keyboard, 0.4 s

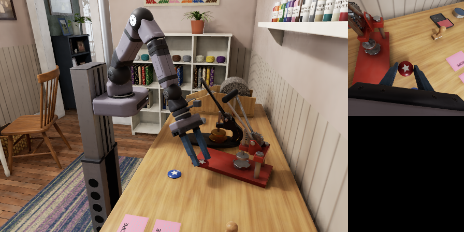R 102 474 743, 39 83 -40, -71 -1 -71, 54. Camera 559, 0 37 93, 100 0 0

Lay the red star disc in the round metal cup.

> d64 f10 w66 q10 x10
